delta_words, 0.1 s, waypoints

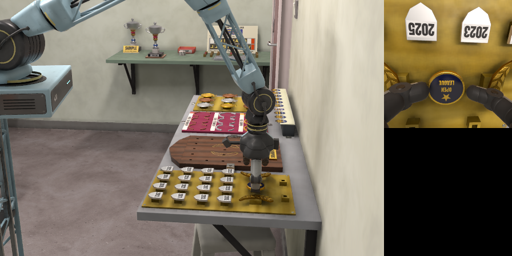R 193 626 1390, 1 100 8, 13 -8 99, 53, tips 0 -39 161, 30 125 157, 0 37 163, -30 125 157. Base. Camera 651, 0 30 95, 100 0 0

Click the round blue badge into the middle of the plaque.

R down 2 away 1 ccw 1 close 1t500499500i500501499m500501500r500500500 B500500500
